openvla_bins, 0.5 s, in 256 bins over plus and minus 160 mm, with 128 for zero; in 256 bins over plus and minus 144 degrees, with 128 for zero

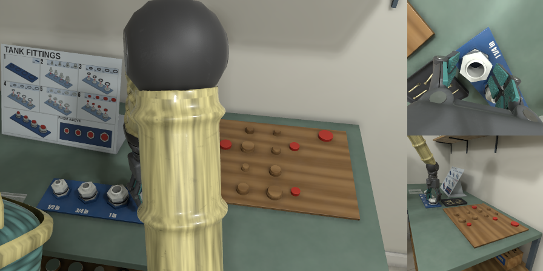R -142 154 1037, 0 74 67, -86 34 -38, 73. Base. Camera 869, -1 -74 -67

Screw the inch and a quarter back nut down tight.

129 130 128 128 100 102 166 128 128 128
